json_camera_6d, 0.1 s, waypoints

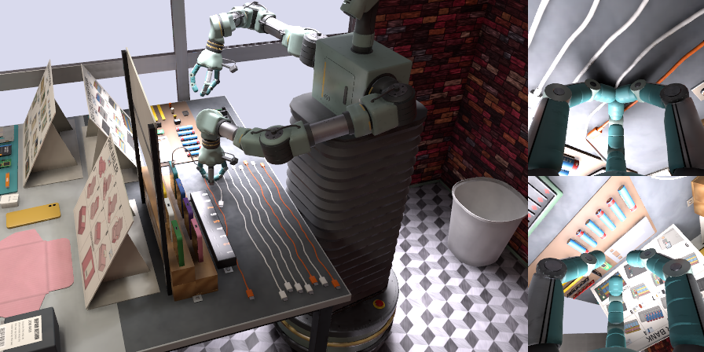R -222 -305 1935, -31 89 35, -70 4 -72, 30, tips 0 -23 146, 19 11 146, -20 11 146. L -178 18 1865, -3 81 59, 2 59 -81, 0, tips 0 7 133, 7 -4 133, -7 -4 133. Base. Camera 1116, 3 -81 -59
{"right": {"position": [-0.222, -0.305, 1.935], "rotation": [0.649, 0.463, -0.604, -0.696, 0.039, -0.717], "gripper": 0.030, "thumb": [0.000, -0.023, 0.146], "index": [0.019, 0.011, 0.146], "middle": [-0.020, 0.011, 0.146]}, "left": {"position": [-0.178, 0.018, 1.865], "rotation": [0.999, 0.013, 0.033, 0.019, 0.587, -0.809], "gripper": 0.000, "thumb": [0.000, 0.007, 0.133], "index": [0.007, -0.004, 0.133], "middle": [-0.007, -0.004, 0.133]}, "base": [0.000, 0.000, 0.000]}

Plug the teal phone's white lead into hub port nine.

{"right": {"position": [-0.222, -0.306, 1.936], "rotation": [0.643, 0.461, -0.612, -0.701, 0.033, -0.713], "gripper": 0.029, "thumb": [0.000, -0.023, 0.146], "index": [0.019, 0.011, 0.146], "middle": [-0.020, 0.011, 0.146]}, "left": {"position": [-0.178, 0.019, 1.866], "rotation": [0.999, 0.011, 0.040, 0.026, 0.593, -0.805], "gripper": 0.000, "thumb": [0.000, -0.002, 0.127], "index": [-0.004, 0.003, 0.124], "middle": [0.005, 0.003, 0.124]}, "base": [0.000, -0.001, 0.000]}
